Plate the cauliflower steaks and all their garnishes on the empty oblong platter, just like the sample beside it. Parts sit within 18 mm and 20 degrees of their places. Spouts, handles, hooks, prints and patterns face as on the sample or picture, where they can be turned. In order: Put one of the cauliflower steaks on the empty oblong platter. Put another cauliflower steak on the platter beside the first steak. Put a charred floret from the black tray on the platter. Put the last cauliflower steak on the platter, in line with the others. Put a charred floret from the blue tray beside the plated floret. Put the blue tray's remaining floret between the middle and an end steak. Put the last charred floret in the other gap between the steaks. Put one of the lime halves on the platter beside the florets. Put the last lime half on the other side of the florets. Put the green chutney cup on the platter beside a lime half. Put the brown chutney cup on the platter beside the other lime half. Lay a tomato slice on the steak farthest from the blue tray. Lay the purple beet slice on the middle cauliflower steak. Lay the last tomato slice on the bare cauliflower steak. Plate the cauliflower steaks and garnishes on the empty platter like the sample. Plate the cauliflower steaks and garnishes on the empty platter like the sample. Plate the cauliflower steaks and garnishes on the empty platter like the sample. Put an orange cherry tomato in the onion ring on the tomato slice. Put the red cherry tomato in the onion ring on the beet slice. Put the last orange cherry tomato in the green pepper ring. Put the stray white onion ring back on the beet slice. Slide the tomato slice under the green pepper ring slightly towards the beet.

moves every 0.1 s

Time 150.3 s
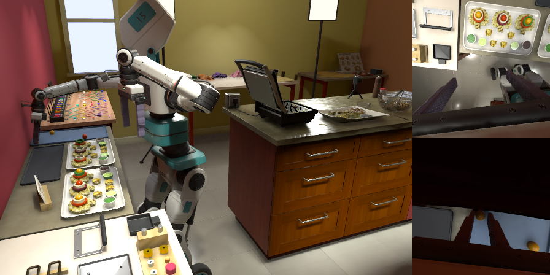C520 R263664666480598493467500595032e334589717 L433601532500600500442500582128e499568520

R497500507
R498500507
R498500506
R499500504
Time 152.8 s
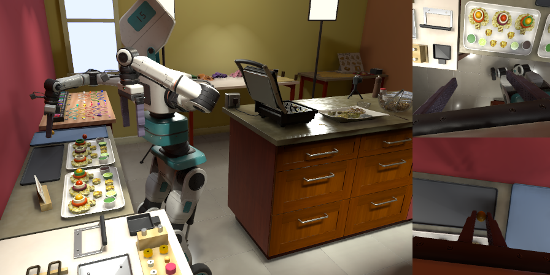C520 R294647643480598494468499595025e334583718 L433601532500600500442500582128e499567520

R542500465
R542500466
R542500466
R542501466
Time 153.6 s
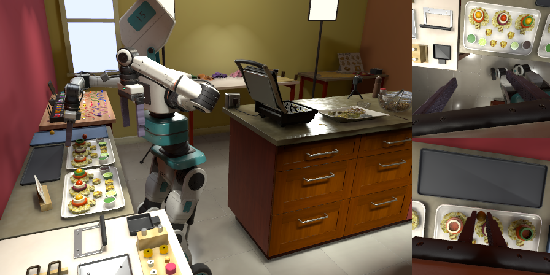C520 R334647611480598494468499595025e329583691 L433601532500600500442500582128e499567520

R539502468e502498459
R536503471e504497462
R528506477
R519508485
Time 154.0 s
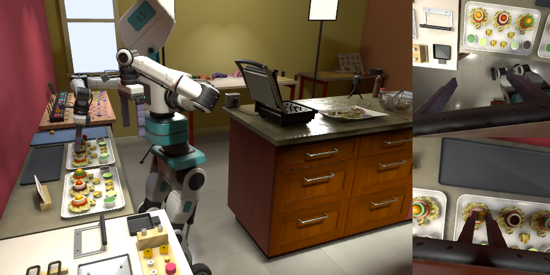C520 R347649601480598494468499595025e331582674 L433601531500600500442500582128e499567520

R509505493
hold
R500500500
hold
R500501500
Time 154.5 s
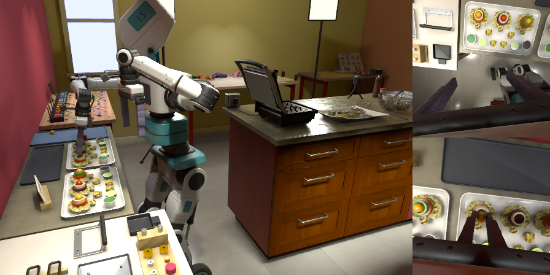C520 R349650599480598493468500595025e331583672 L433601532500600500442500582128e499567520

R499506500
R498511500
R499511500
R500510500
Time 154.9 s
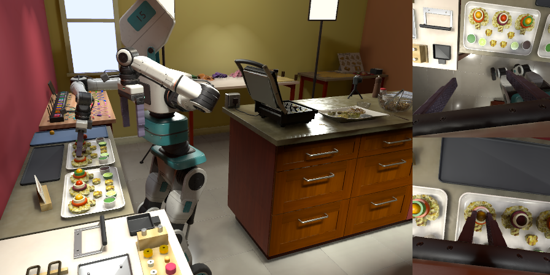C520 R349654599480598493468500595025e331585672 L433601532500600500442500582128e499567520

R500508500
R500504500500501500505
hold
R500500500
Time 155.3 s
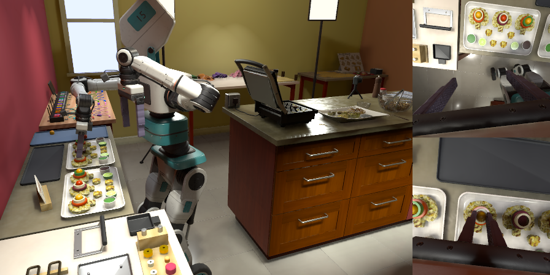C520 R349656599480598494468500595026e331586672 L433601532500600500442500582128e499567520

hold
R499499500
R499493501
R499486503500500500509
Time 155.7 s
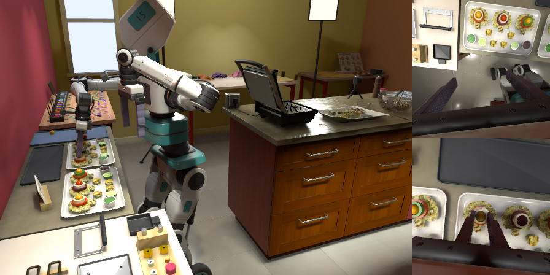C520 R349655599480598494468500595030e331585672 L433601532500600500442500582128e499567520

R497482513500499499500
R493481526501499498500
R489484538501500497500
R487490545501501497500
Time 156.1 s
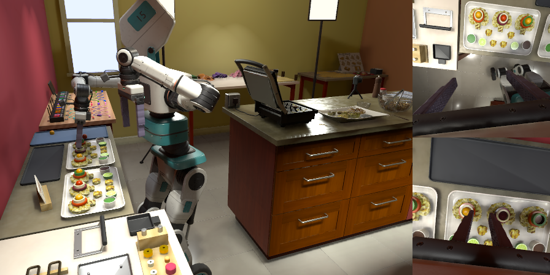C520 R345646612483598494468500595039e330582684 L433601532500600500443500582128e499567520

R486496548501500497500
R487499549501500497500
R487500549502500497500
R486500548502500498500
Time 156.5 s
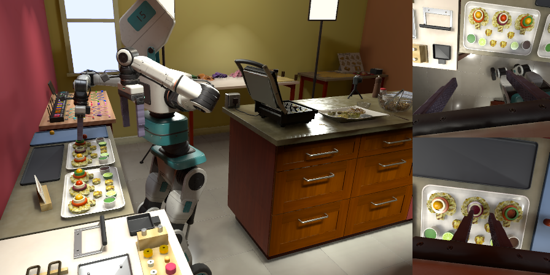C520 R339646634487599495468501595039e331583708 L433601532500600500442500582128e499567520

R486500548501500498500
R487500549501500497500
R487500549502500497500
R486500549502501498500
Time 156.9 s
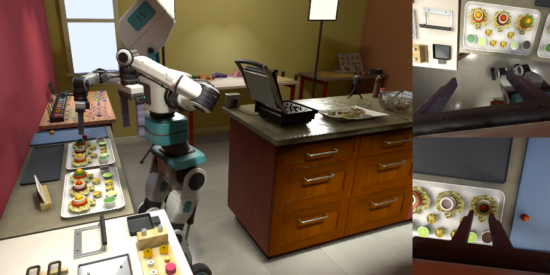C520 R332646655491600496468501595039e340584730 L433601532500600500442500582128e499567520

R486500549502501498500
R486501549502500497500
R486504548502500497500
R487507547501500497500
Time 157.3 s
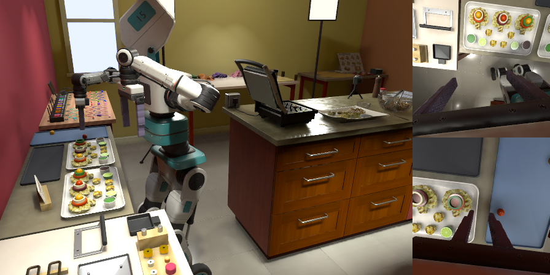C520 R326647677496600498468501595039e353584747 L433601532500600500442500582128e499567520

R488513543501500498500
R489519537502500498500
R493521523502500498500
R497520511501500498500
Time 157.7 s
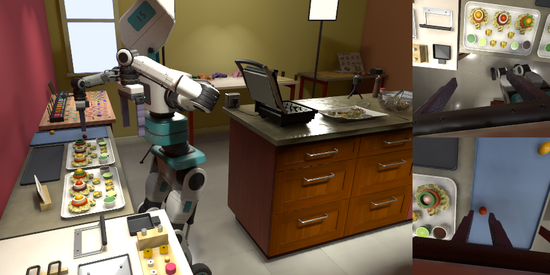C520 R322655690499600499468500595039e362585754 L433601532500600500442500582128e499567520

R499512504501500499500
hold
hold
hold
hold
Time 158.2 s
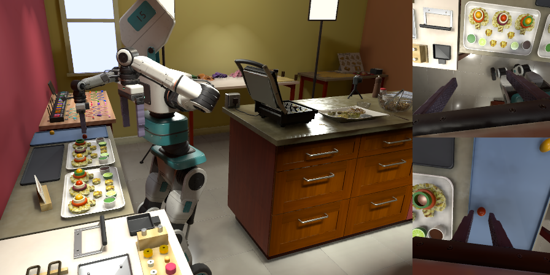C520 R322657691500600500468500595039e362585754 L433601532500600500442500582128e499567520

R499513500
R499524500
R500521500
R500512500
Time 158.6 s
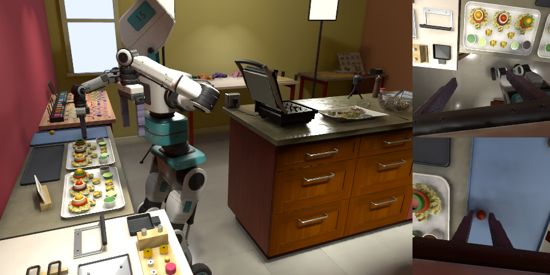C520 R322664691500600500468500595039e361585753 L433601532500600500442500582128e499567520

R500505500
hold
hold
R500500500500500500486
hold
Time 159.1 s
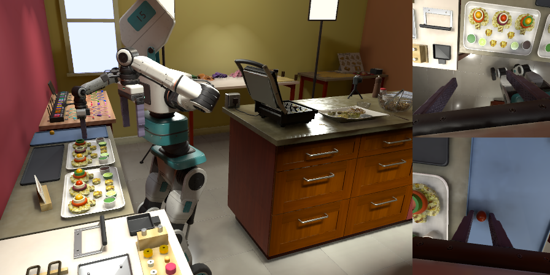C520 R322665691500600500468500595039e361585753 L433601532500600500442500582128e499567520

hold
hold
R500499500
R500494500
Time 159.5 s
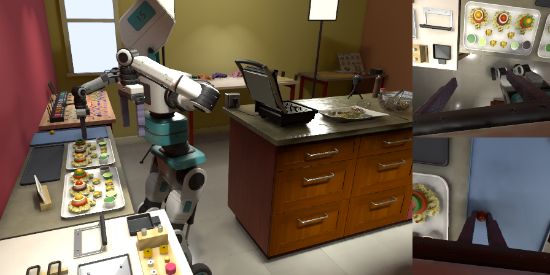C520 R321665691500600500468500595025e361585753 L433601532500600500442500582128e499567520

R500487499
R501478495500501500500
R503472489
R506471478500502500500
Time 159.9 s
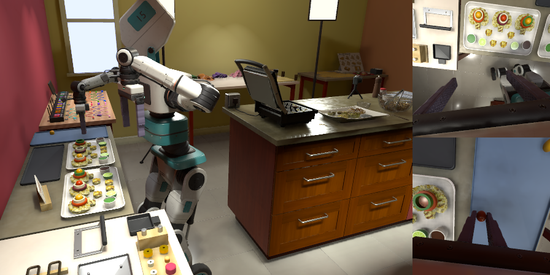C520 R322656688500600500469500595025e360585753 L433601532500600500442500582128e499567520

R509474467
R511482459500502499500
R511490455500503499500e470497471 Le499500500
R512496454
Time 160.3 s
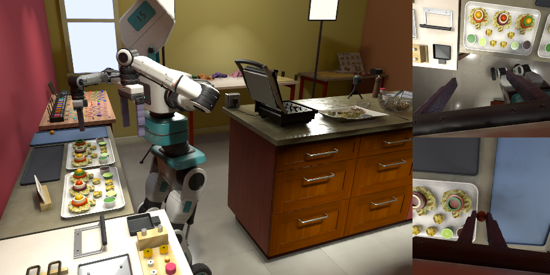C520 R327648671500600500472500596025e349585743 L433601532500600500442500582128e499567520

R512498454500502500500
R513501454499502500500
R512501453499502500500
R512500453499502500500e478497458 Le499500500
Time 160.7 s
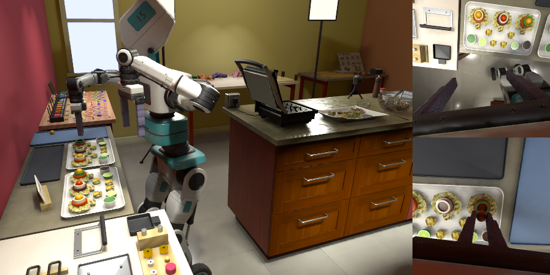C520 R333648651500600500475500597025e337584726 L433601532500600500442500582128e499567520

R512501454499502500500e482496458
R511502457499502500500
R511503460500502500500
R508504469500502500500
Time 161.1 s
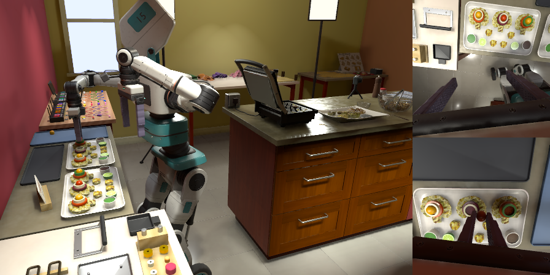C520 R338648634500600500478500598025e331583706 L433601531500600500442500582128e499568520

R505506479499502500500
R503505490
hold
hold
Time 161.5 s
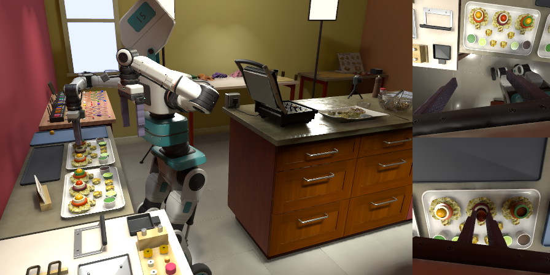C520 R340650626500600500480500598025e330584701 L433601532500600500443500582128e499568520

R500500500
R500501500
R499506500
R499510500
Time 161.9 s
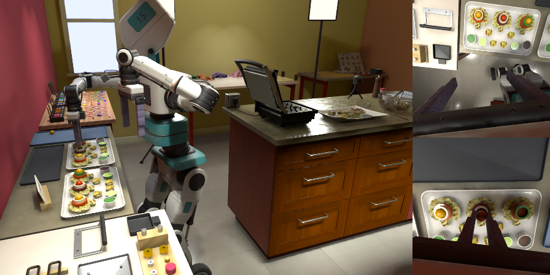C520 R340652626500600500480500598025e330585701 L433601532500600500442500582128e499568520

R499511500
R500510500
R501508500
R500505500500500500505
